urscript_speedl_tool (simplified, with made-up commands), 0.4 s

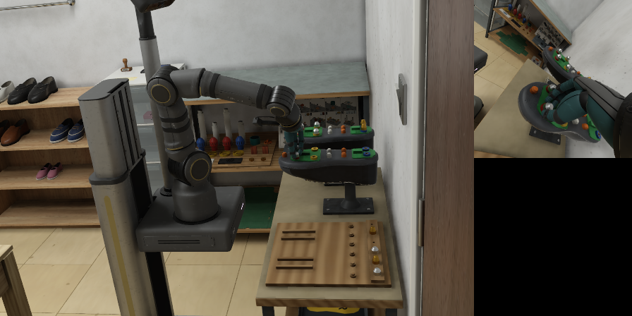R 102 601 1462, 0 100 0, 43 0 90, 13, tips 13 26 105, 20 51 105, 5 51 105. Base. Camera 790, -4 38 92, 99 11 0

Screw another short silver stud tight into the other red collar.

speedl(in_tool([0.002, -0.001, 0.000, 0.01, 0.01, 1.10]), a=5)
rq_move(255)
set_thumb([0.004, 0.042, -0.018])
set_index([-0.004, -0.023, -0.010])
set_middle([-0.002, -0.023, -0.013])
set_base([0.000, 0.000, 0.000])
